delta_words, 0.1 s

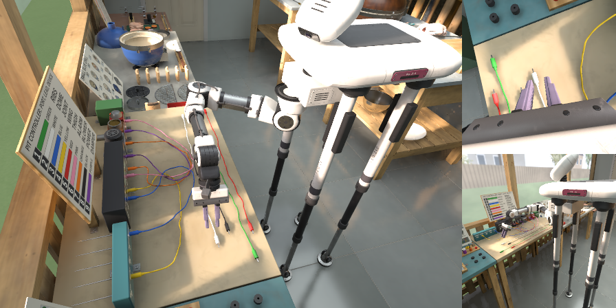R -19 807 556, 9 87 -49, -98 0 -18, 23. Base. Camera 882, 4 67 74, 100 -5 0

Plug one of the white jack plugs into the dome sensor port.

R right 13 down 12 near 10 ccw 4 B500500500
